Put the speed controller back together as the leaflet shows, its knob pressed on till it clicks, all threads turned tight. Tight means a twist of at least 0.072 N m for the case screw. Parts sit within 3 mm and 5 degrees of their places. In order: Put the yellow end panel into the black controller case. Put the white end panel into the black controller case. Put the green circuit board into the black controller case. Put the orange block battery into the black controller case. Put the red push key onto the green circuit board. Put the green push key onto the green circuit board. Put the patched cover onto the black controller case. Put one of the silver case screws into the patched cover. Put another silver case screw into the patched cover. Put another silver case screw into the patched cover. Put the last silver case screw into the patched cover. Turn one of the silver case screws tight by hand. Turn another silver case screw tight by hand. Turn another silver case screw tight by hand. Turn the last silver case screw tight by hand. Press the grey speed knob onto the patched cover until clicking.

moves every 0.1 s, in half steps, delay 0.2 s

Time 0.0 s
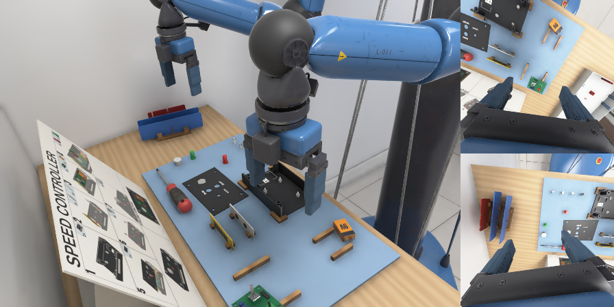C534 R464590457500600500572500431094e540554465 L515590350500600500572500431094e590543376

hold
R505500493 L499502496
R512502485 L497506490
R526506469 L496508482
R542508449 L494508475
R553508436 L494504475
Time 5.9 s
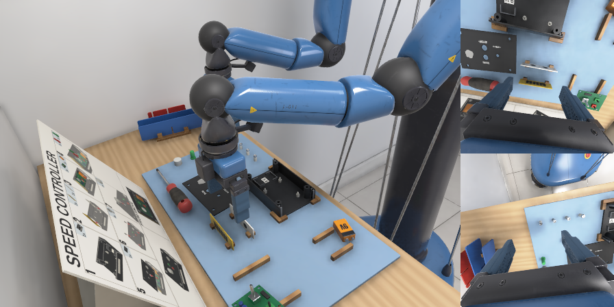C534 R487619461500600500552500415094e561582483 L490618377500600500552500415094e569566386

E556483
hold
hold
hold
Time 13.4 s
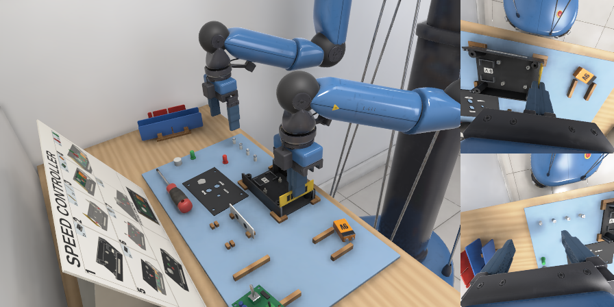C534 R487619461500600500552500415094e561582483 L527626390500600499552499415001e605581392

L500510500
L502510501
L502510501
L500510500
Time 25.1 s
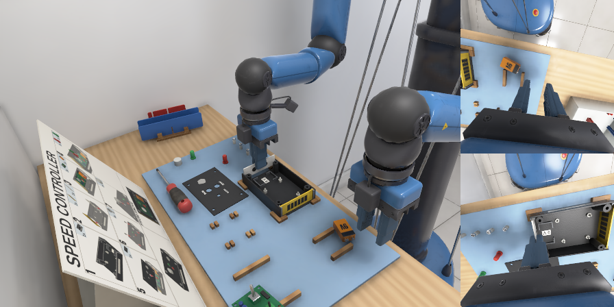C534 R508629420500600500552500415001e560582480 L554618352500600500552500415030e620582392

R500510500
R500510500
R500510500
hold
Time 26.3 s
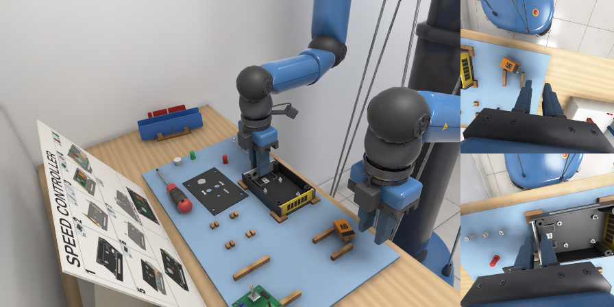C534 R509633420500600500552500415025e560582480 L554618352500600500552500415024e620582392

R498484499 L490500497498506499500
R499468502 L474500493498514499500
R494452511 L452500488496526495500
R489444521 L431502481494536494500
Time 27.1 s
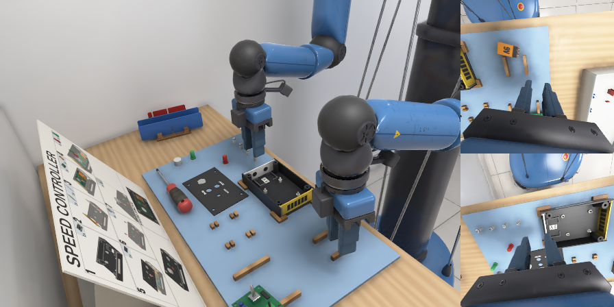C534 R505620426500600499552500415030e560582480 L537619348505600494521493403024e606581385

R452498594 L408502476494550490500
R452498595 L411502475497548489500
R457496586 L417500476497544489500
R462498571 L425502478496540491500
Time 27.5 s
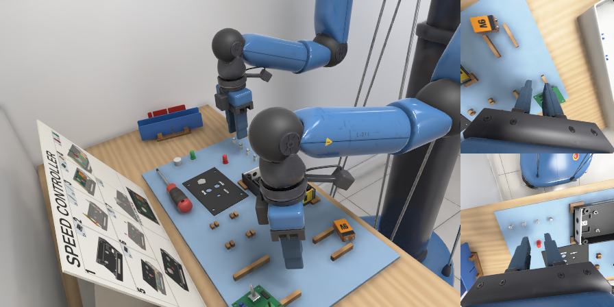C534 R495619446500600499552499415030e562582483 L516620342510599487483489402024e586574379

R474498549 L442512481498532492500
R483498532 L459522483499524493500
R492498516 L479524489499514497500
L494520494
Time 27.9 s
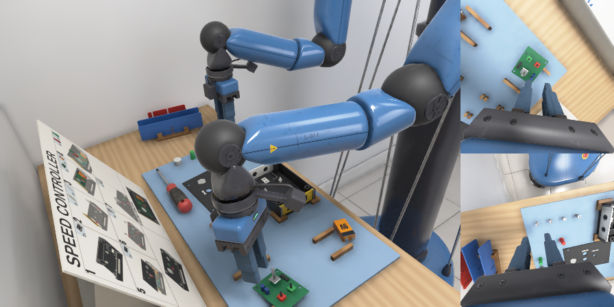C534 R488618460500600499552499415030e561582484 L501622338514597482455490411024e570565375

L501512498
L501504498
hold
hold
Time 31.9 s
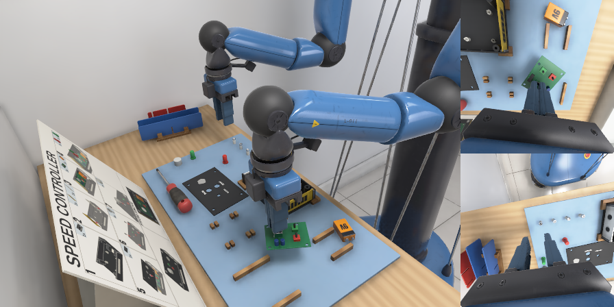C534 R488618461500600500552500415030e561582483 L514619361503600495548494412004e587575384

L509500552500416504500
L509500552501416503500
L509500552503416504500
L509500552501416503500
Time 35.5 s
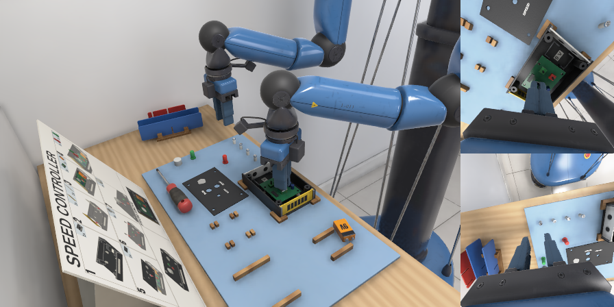C534 R488618461500600500552500415030e561582483 L520628399500600500556500583004e599579394

L500508500
hold
L500500500
hold
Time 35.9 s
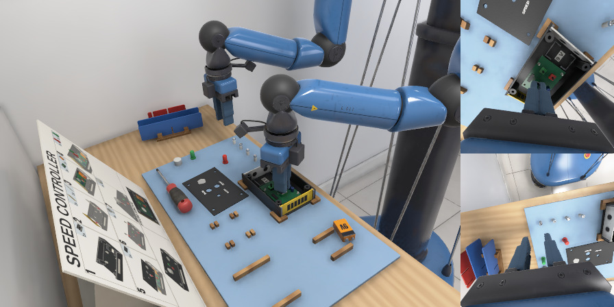C534 R488618461500600500552500415030e561582483 L520630399500600500556500583004e599579394

hold
hold
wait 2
L500500500500500500536
hold
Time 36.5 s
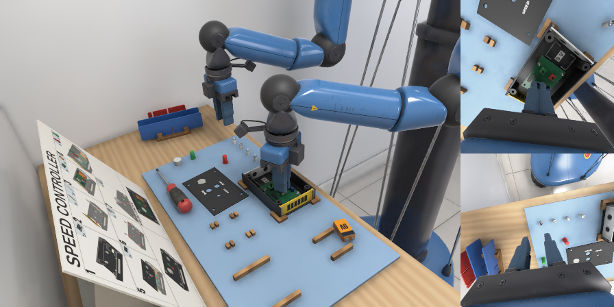C534 R488618461500600500552500415030e561582483 L520630399500600500556500583004e599580394

hold
hold
hold
hold
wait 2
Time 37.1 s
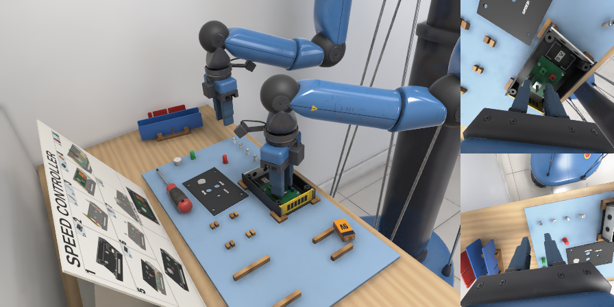C534 R487618461500600500552500415030e561582483 L520630399500600500556500583037e599580394

L502492501
L502478501
L504464497500508500500
L510454490500524500500
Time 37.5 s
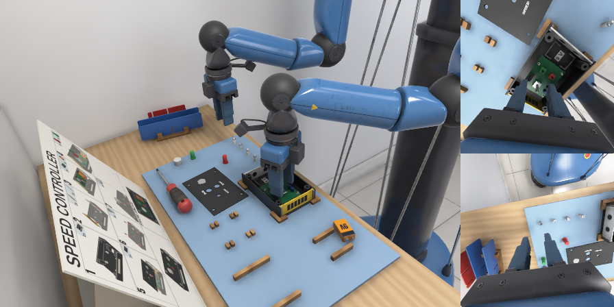C534 R487618461500600500552500415030e561582483 L520628399500600500556500583040e599580394

L518462483500538500500
L523480478500550500500
L528494474498564499500
L532500470498574499500
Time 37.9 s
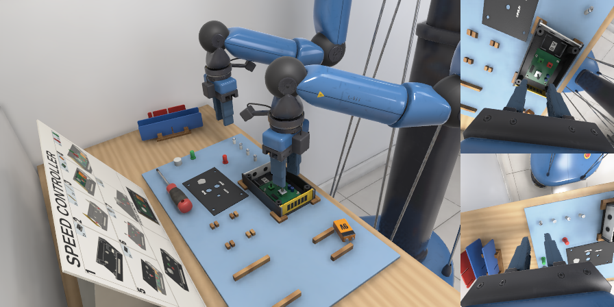C534 R487619461500600500552500415030e561582483 L523620396500600500573500569040e600580393

L536502467500578500500
L536502467500580500500
L537502465500582500500
L537502465498582499500
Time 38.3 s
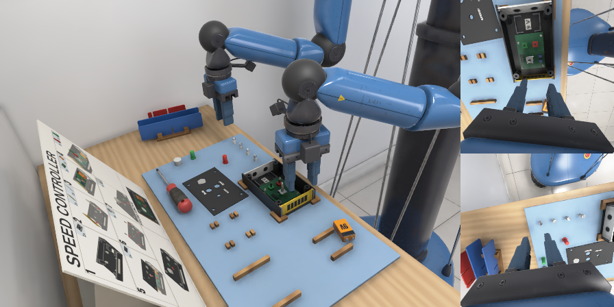C534 R487618461500600500552500415030e561582483 L530620389500600500598500519040e607581392

L536500467498582499500
L536500467500582500500
L537502465500580500500
L537502465498580499500
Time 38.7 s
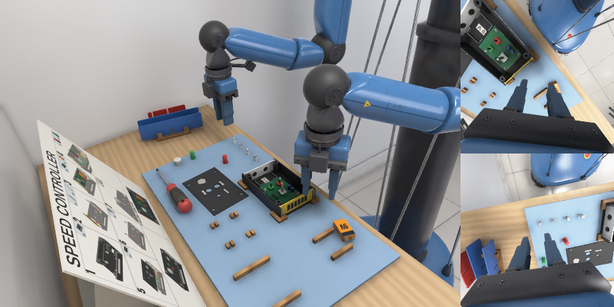C534 R488618461500600500552500415030e561582483 L538620381500600500590500457040e614582392

L535502469498578499500
L531502471498574499500
L527512476498562499500
L519530481500546500500
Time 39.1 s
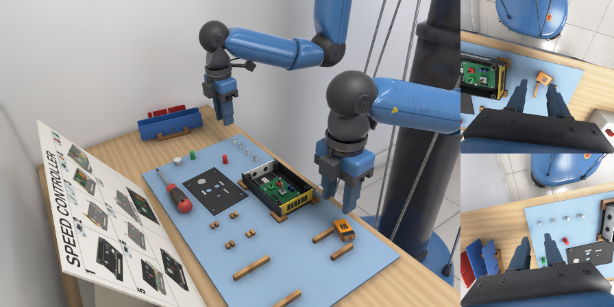C534 R488618461500600500552500415030e561582483 L546621374500600500550500413040e620582392

L514538487500528500500
L506530494498512499500
L503518499
L500508500
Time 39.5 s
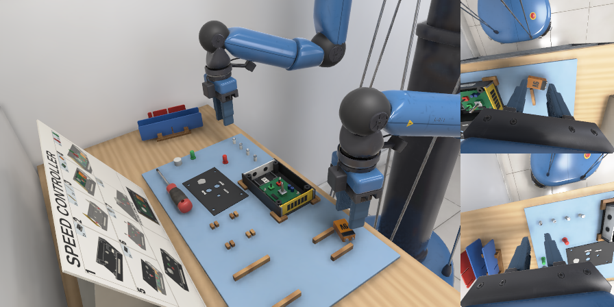C534 R488618461500600500552500415030e561582483 L549627370500600500522500402040e624582394

L500502500500500500500
hold
hold
hold
L500498500500500500517
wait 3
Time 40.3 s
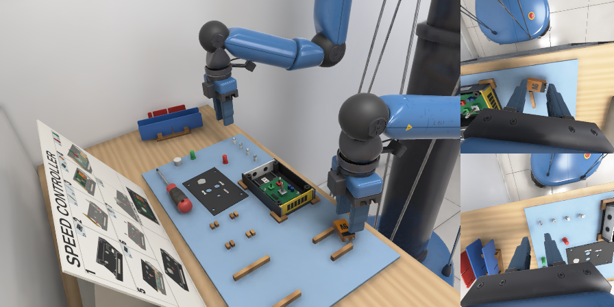C534 R488618461500600500552500415030e561582483 L549629370500600500521500402040e625582394

hold
hold
L500506500
L499514502
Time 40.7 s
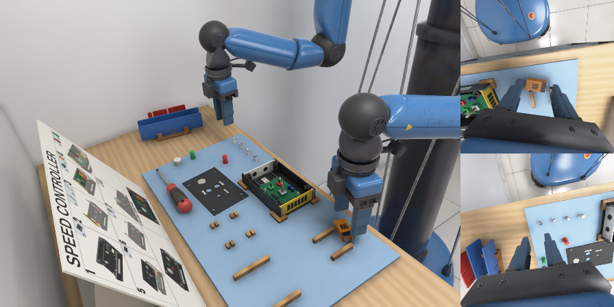C534 R488618461500600500552500415030e561582483 L549629370500600500521500402057e625582394

L499520502
L500520500
L502516501
L500508504
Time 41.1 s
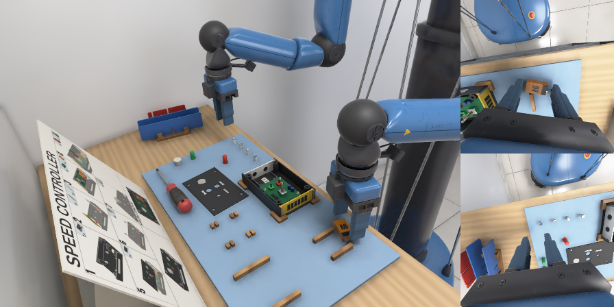C534 R488618461500600500552500415030e561582483 L549632370500600500521500402057e625582394

L498502508
L497500514
L496500516
L497500514
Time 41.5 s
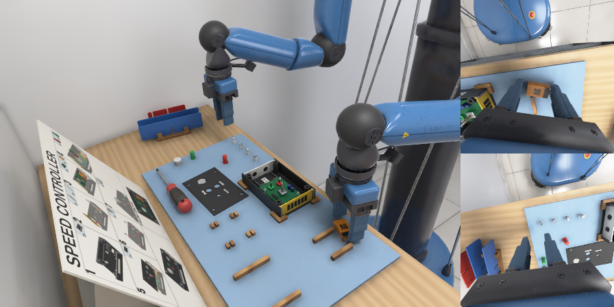C534 R488618461500600500552500415030e561582483 L549634372500600500521500402057e625582394

hold
L501500498
L501502494
L500504496
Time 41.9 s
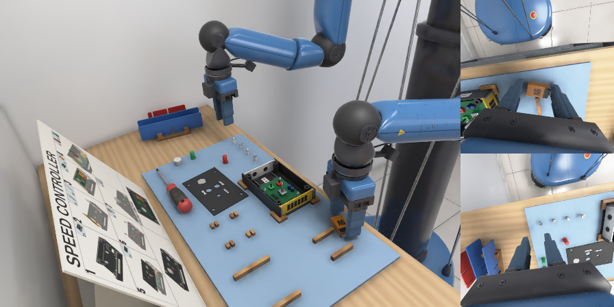C534 R487618461500600500552500415030e561582483 L549634374500600500521500402057e626582394

hold
hold
L500500500
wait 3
L501500498500502500460
L500500500500502500460
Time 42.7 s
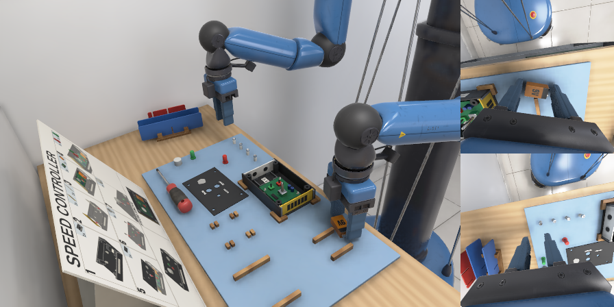C534 R488618461500600500552500415030e561582483 L549635373500600500521500402057e626582394

L500500500500500500460
hold
hold
L500498500500500500460
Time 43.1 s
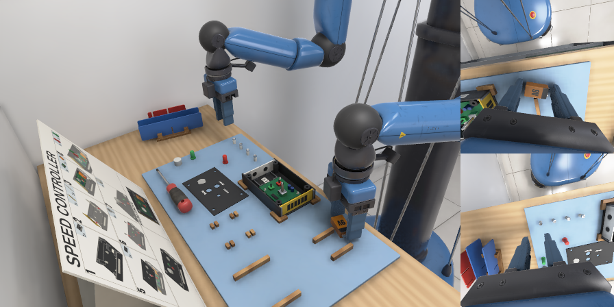C534 R488618461500600500552500415030e561582483 L549635373500600500521500402052e626582394

L500498500500500500490
L500500500500500500490
L500492500500502500490
L500476500500504500500
L498456504502512501500
L493436510500524500500
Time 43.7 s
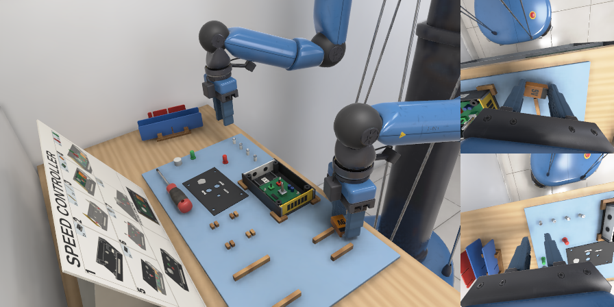C534 R487618461500600500552500415030e561582483 L549634373500600500520500402047e625582394

L481438524500536500500
L461460543501546498500
L443480560501552498500
L433492571500558500500
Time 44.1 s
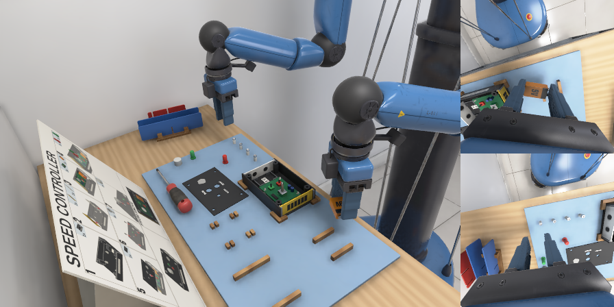C534 R488618461500600500552500415030e561582483 L547622376499600500503500400047e623582393

L430498576502560501500
L428500580502562501500
L428500580502562501500
L429500578502560501500
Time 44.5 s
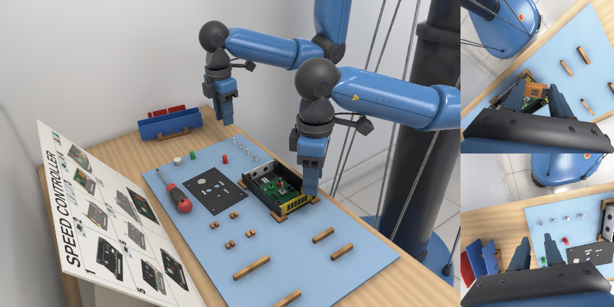C534 R487618461500600500552500415030e561582483 L533620391501600500460500408047e610581392

L437502568500554500500
L448506556500544500500
L463518539502530501500
L479538523501518503500
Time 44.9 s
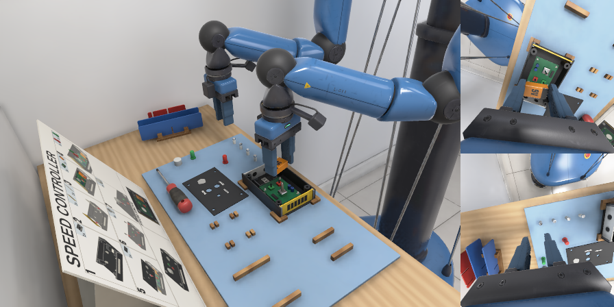C534 R487618461500600500552500415030e561582483 L518620407501600500424500435047e594578396

L491544509501508503500
L499536502
L501522498
hold
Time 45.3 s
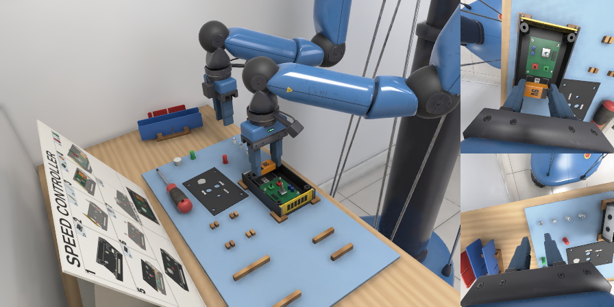C534 R487619461500600500552500415030e561582483 L512627413500600500415500448047e590577398

hold
hold
hold
hold
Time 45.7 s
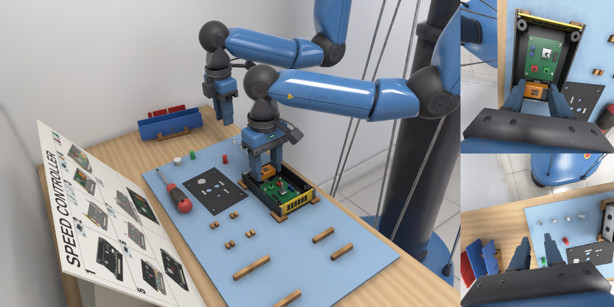C534 R488618461500600500552500415030e561582483 L512630413500600500415500448047e590577398

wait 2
L502502501506500501500
L502504501520500501500
L502506501523500503500
L503506499517500502500
L500506500
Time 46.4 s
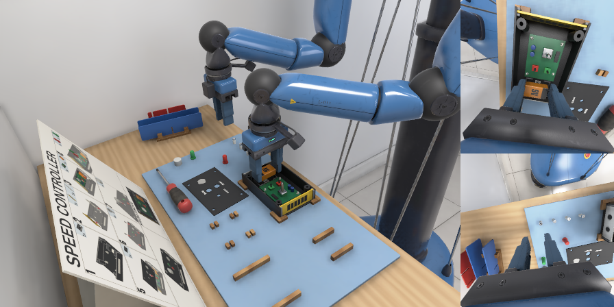C534 R487618461500600500552500415030e561582483 L512630413499600509415504448047e591577397

L500504500
L498502499500500500500
L499502497
L500502496496500500500
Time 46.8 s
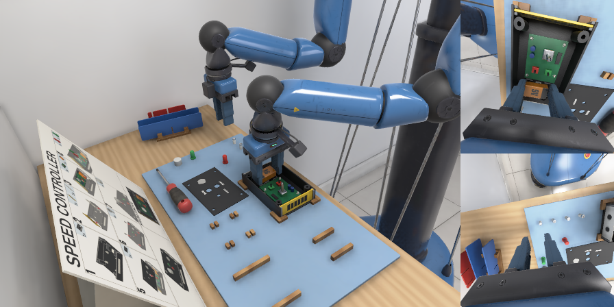C534 R487618461500600500552500415030e561582483 L513632413499599514415506448047e593578396

L501502498485500499500
L499502502479500498500
L501502503483500498500
L501504503489500499500
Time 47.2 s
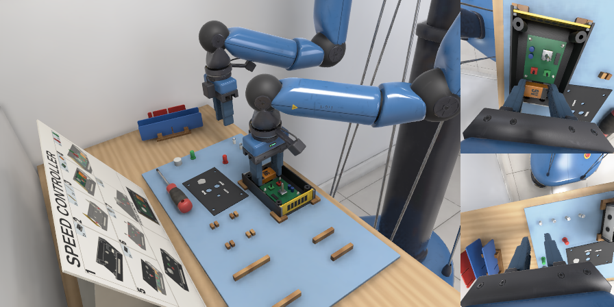C534 R488618461500600500552500415030e561582484 L512632413499600507415503448047e592577396

hold
L500504500
L500506500
hold
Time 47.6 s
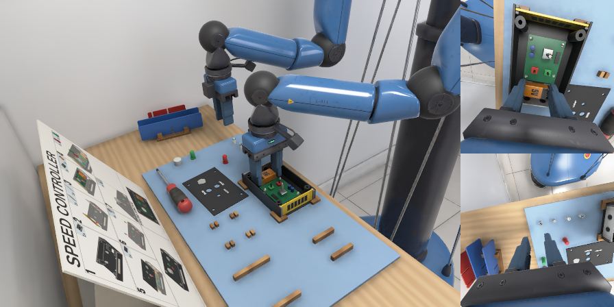C534 R487618461500600500552500415030e561582483 L512633413500600500415500448047e591577398

hold
R500500500500500500497 L502502501500500500510
L502502501500500500503
L500496500
L500486500
